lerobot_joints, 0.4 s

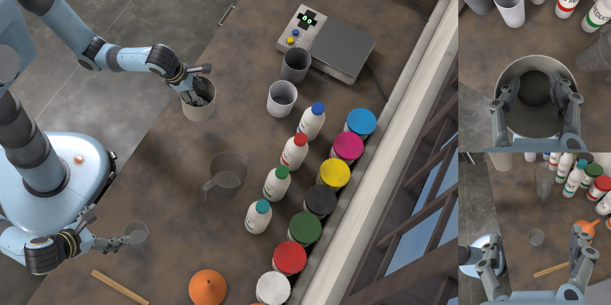R joints 42 16 90 -116 106 -50, 573 -181 308, 22 71 -67, 96 -28 1, 104. L joints 25 5 107 -9 -102 -158, 559 318 200, 47 24 -85, 45 -89 0, 58. Torso joints 506. Camera 947 -414 1720, -14 37 -92, 87 49 7
{"right_j1.pos": 41.8, "right_j2.pos": 15.9, "right_j3.pos": 89.7, "right_j4.pos": -116.4, "right_j5.pos": 105.6, "right_j6.pos": -50.0, "right_grip.pos": 100, "left_j1.pos": 25.4, "left_j2.pos": 4.6, "left_j3.pos": 107.1, "left_j4.pos": -9.5, "left_j5.pos": -102.4, "left_j6.pos": -158.5, "left_grip.pos": 55, "t1.pos": 505.7}

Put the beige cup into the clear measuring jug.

{"right_j1.pos": 41.8, "right_j2.pos": 15.9, "right_j3.pos": 89.7, "right_j4.pos": -116.4, "right_j5.pos": 105.6, "right_j6.pos": -50.1, "right_grip.pos": 100, "left_j1.pos": 38.4, "left_j2.pos": -2.8, "left_j3.pos": 94.1, "left_j4.pos": -14.3, "left_j5.pos": -101.8, "left_j6.pos": -164.4, "left_grip.pos": 57, "t1.pos": 505.6}
